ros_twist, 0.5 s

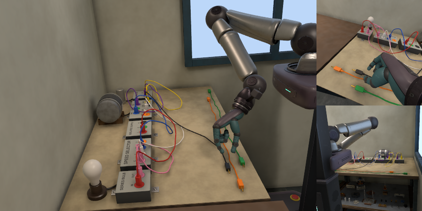R 384 177 50, 2 47 -89, 100 -3 0, 10, tips 15 29 124, 15 65 125, 6 43 74, -10 40 66, -21 39 60. Base. Camera 600 985 580, 0 -92 -40, -100 3 -8

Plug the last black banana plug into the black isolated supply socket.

twist: {linear: {x: 0.015, y: 0.042, z: -0.029}, angular: {x: 0.29, y: -0.01, z: -0.01}}
gripper: {position: 0.010}
thumb: {thumb_x: 0.000, thumb_y: 0.000, thumb_z: 0.000}
index: {index_x: 0.000, index_y: 0.000, index_z: 0.000}
middle: {middle_x: 0.000, middle_y: 0.000, middle_z: 0.000}
ring: {ring_x: 0.000, ring_y: 0.000, ring_z: 0.000}
little: {little_x: 0.000, little_y: 0.000, little_z: 0.000}
cmd_vel: {linear: {x: 0.000, y: 0.000}, angular: {z: 0.000}}
